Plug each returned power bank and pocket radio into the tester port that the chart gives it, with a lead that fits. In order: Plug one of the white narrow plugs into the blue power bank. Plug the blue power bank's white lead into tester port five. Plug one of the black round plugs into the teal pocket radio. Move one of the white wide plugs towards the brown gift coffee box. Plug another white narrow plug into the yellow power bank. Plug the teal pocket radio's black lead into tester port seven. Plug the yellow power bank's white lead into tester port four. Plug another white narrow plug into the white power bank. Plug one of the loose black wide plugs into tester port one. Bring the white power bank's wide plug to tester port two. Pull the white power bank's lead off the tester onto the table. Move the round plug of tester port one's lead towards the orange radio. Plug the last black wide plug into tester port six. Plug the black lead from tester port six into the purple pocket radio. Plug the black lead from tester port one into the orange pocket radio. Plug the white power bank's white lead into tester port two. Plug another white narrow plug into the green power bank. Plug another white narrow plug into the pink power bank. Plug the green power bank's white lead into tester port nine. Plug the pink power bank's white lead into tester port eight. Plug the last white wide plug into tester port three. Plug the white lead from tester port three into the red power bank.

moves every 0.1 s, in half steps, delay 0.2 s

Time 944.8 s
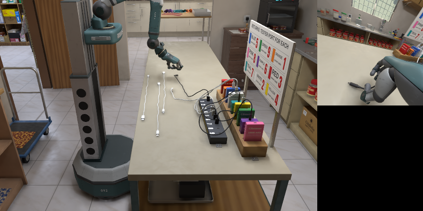C526 R526645667517593532588500453018t516523606i517568607m506543574e491509661

Rt500499500i500498500m500501500
Rt501503500i500499501m500500501
R503510503498496500500t501505499i501497499m499500500
R507534513494490501500t501504500i500500501m500500501
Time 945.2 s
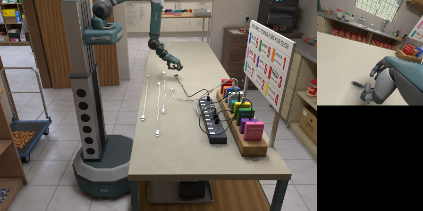C526 R526645668516593532589500454014t517525606i518564607m506544574e491509662

R511552520493486504500t500503499i500496499m500500499
R511556520493484504500t500500501i499502501m500500501
R509548518492488502500
R505534513496492501500
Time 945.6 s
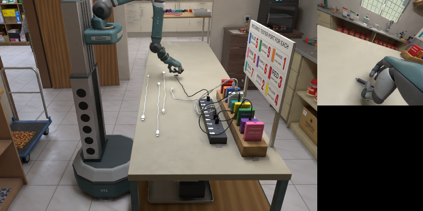C526 R528655671511595528593500462007t518530606i518562607m506543574e495517664

R504518507
R501508504
hold
hold
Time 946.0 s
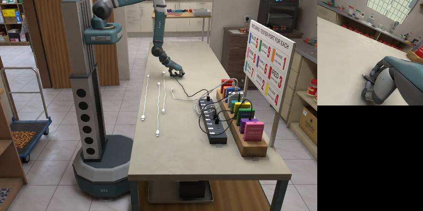C526 R529659673510596527594500466009t518530606i518564608m506543575e496522666

hold
Rt500504501i500496501
hold
Ri501495500
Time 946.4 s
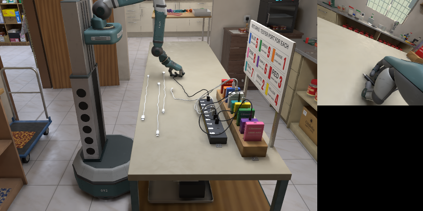C526 R529659673510596527594500466008t518530606i518564608m506543575e496522666

Rt500503500i501495500
Ri501495500
Ri500495500
Rt500498500i499500500
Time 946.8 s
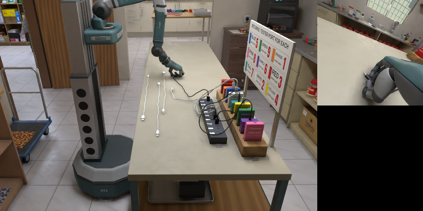C526 R529659673510596527594500466001t518534606i519558608m506543575e496522666

R500504500t500500499i500499499m500500497
hold
Rt500502500i500498500m500500497
Rm500500497
